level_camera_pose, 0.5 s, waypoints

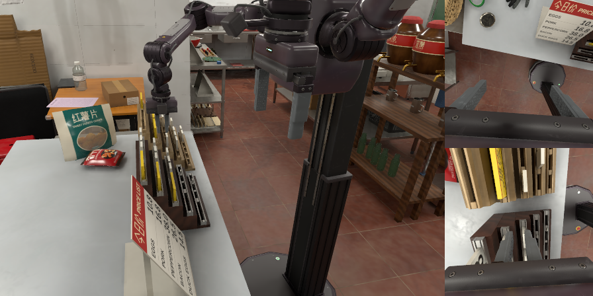R -209 515 1144, 0 100 0, 97 0 23, 19. L 95 197 503, 0 100 0, -34 0 94, 110. Base. Camera 743, 2 46 89, 100 -3 0
R448629536500600500597500523019 L524549376500600500466500594110 B500500500

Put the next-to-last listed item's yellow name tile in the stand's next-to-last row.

R435627562500600500597500523019
